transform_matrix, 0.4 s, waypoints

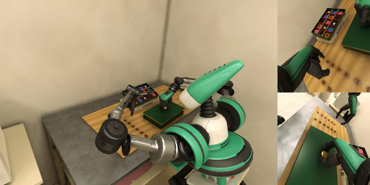R 467 -124 73, 1 -3 -100, 19 98 -3, 17, tips 15 31 123, 24 63 125, 6 63 125, -10 43 56, -22 42 51. L 530 139 118, 0 0 -100, -87 48 0, 28, tips 15 -17 124, 15 -77 125, 7 -43 74, -10 -41 66, -22 -39 60. Base. Camera -135 685 689, 66 -60 -45, -65 -76 6
right matrix: -0.982 0.189 0.005 0.467 0.189 0.982 -0.032 -0.124 -0.011 -0.031 -0.999 0.073; gripper: 0.017; thumb: 0.015 0.031 0.123; index: 0.024 0.063 0.125; middle: 0.006 0.063 0.125; ring: -0.010 0.043 0.056; little: -0.022 0.042 0.051
left matrix: -0.485 -0.875 0.000 0.530 -0.875 0.485 -0.001 0.139 0.001 -0.001 -1.000 0.118; gripper: 0.028; thumb: 0.015 -0.017 0.124; index: 0.015 -0.077 0.125; middle: 0.007 -0.043 0.074; ring: -0.010 -0.041 0.066; little: -0.022 -0.039 0.060
base: 0.000 0.000 0.000

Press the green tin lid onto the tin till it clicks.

right matrix: -0.982 0.188 0.005 0.463 0.188 0.982 -0.031 -0.119 -0.010 -0.029 -1.000 0.068; gripper: 0.002; thumb: 0.016 0.045 0.120; index: 0.022 0.055 0.123; middle: 0.006 0.056 0.122; little: -0.021 0.041 0.051
left middle: 0.007 -0.044 0.074; little: -0.021 -0.039 0.059
base: 0.000 0.001 0.000
